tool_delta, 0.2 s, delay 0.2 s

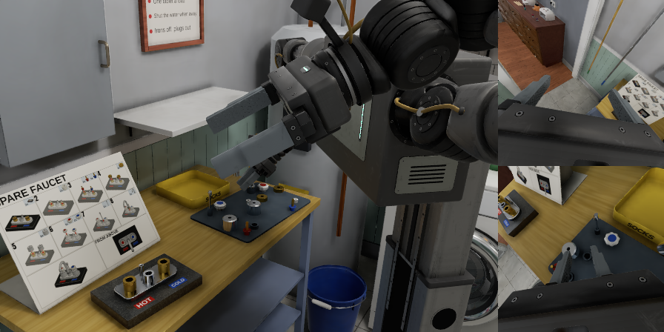R -7 622 1383, -67 70 -23, -25 6 96, 36. L -24 151 445, -87 48 -9, -12 -4 99, 110. Base. Camera 758, 1 37 93, 100 -2 0

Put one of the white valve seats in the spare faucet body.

R430581488471495523500 L500500500 B500500500
